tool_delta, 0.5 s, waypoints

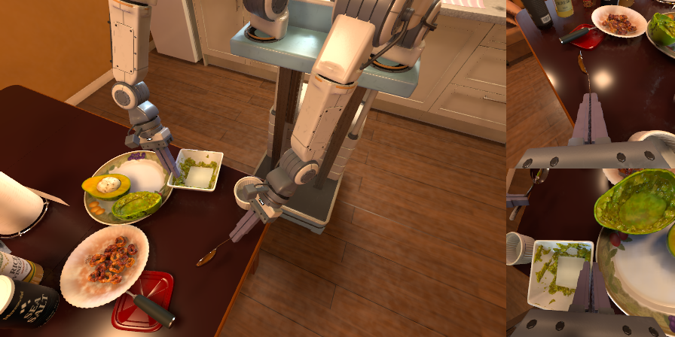R -238 578 394, 26 89 -37, -94 32 12, 4. L -48 584 208, -59 71 -38, -54 0 84, 1. Camera 626, -1 81 58, 100 1 0

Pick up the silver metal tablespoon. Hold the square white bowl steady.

R500501500499500499496 L525512453489487527499
